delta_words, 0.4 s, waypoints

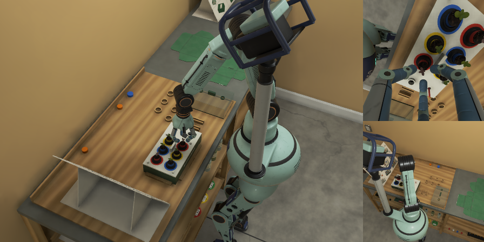R 30 1320 1158, 1 100 1, -90 0 43, 32, tips 0 -24 146, 20 12 146, -21 12 147. Base. Camera 2313, 1 72 69, 100 -2 0

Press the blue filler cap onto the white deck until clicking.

R left 29 up 25 away 45 tipaway 0 close 6t500502500i498499500m502499500 B500500500
